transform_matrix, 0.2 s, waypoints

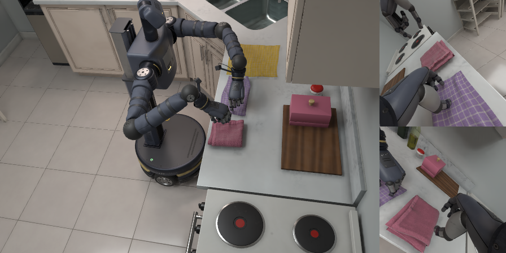R 493 -419 1056, 8 1 -100, 99 12 8, 26, tips 15 18 124, 15 75 125, 6 44 75, -10 40 66, -22 39 60. L 511 -209 935, 0 0 -100, -1 100 0, 25, tips 15 -19 125, 15 -75 125, 7 -44 75, -10 -40 66, -21 -39 59. Base. Camera 710 -1360 2196, -24 60 -77, 96 24 -11
right matrix: -0.121 0.989 0.080 0.493 0.993 0.120 0.015 -0.419 0.005 0.081 -0.997 1.056; gripper: 0.026; thumb: 0.015 0.018 0.124; index: 0.015 0.075 0.125; middle: 0.006 0.044 0.075; ring: -0.010 0.040 0.066; little: -0.022 0.039 0.060
left matrix: -1.000 -0.012 -0.003 0.511 -0.012 1.000 0.002 -0.209 0.003 0.002 -1.000 0.935; gripper: 0.025; thumb: 0.015 -0.019 0.125; index: 0.015 -0.075 0.125; middle: 0.007 -0.044 0.075; ring: -0.010 -0.040 0.066; little: -0.021 -0.039 0.059
base: 0.000 0.000 0.000

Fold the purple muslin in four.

right middle: 0.005 0.044 0.074
left matrix: -1.000 -0.012 -0.003 0.511 -0.012 1.000 0.002 -0.209 0.003 0.002 -1.000 0.930
